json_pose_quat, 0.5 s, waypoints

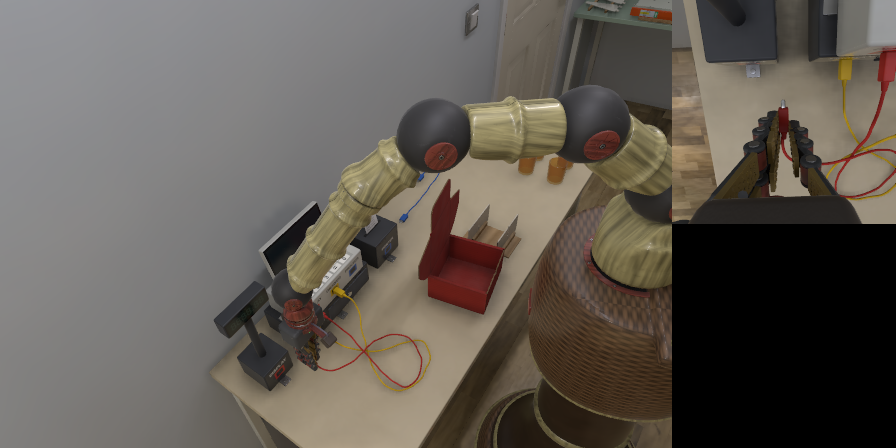R 673 238 934, 4 -3 -100, -35 -94 1, 10. Base. Camera 304 758 1954, 31 -65 -69, -94 -30 -13
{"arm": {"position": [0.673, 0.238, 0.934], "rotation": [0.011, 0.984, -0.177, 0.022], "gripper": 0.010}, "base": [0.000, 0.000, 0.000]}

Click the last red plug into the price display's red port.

{"arm": {"position": [0.706, 0.280, 0.873], "rotation": [0.004, 0.984, -0.177, 0.028], "gripper": 0.000}}
